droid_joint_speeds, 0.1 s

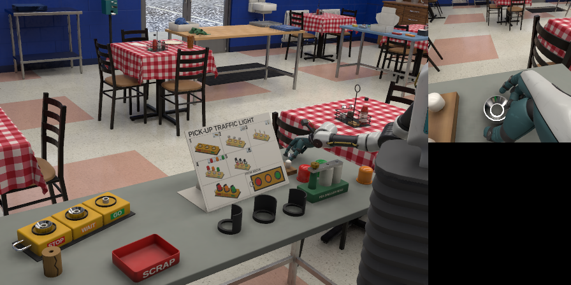R joints 18 24 60 9 -31 69, 585 -480 19, 50 29 -82, 51 -86 0, 46, tips 15 5 124, 15 88 125, 6 44 74, -10 40 66, -21 39 60. Torso joints 450. Base. Camera 58 1484 854, 39 -84 -37, -90 -43 4

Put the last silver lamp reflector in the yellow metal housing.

[0.00, 0.00, -0.02, 0.00, 0.02, -0.01, 0.55, 0.002, 0.061, 0.001, 0.001, -0.069, 0.002, 0.000, 0.000, 0.000, 0.000, 0.000, 0.000, 0.000, 0.000, 0.000, 0.000, 0.000, 0.000, 0.00]
